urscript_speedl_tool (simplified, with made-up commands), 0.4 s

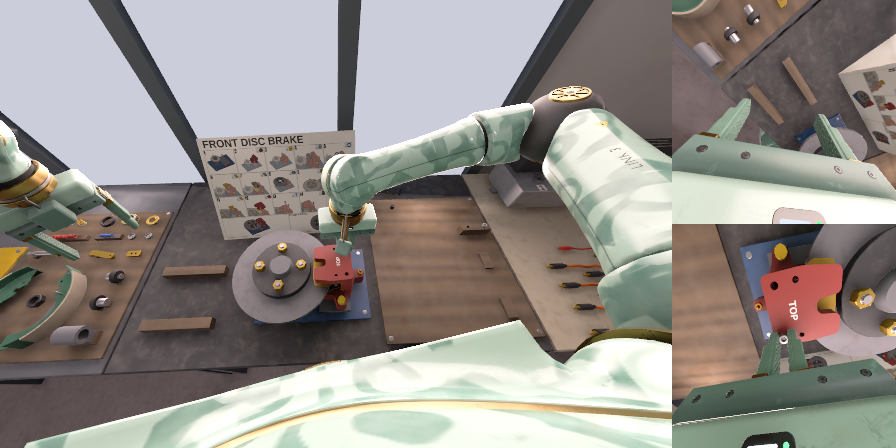R 21 460 269, -1 100 -1, -99 -1 -11, 12. L -439 355 227, 0 100 0, 72 0 69, 89. Base. Head -12 54. Camera 600, 0 81 59, 100 0 0

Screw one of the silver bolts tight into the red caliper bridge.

right: speedl(in_tool([-0.001, -0.001, 0.000, 0.01, 0.01, 2.18]), a=5)
right: rq_move(255)
left: speedl(in_tool([0.000, 0.000, 0.000, 0.00, 0.00, 0.00]), a=5)
left: rq_move(48)
set_base([0.000, 0.000, 0.000])
set_head([0.00, 0.00])
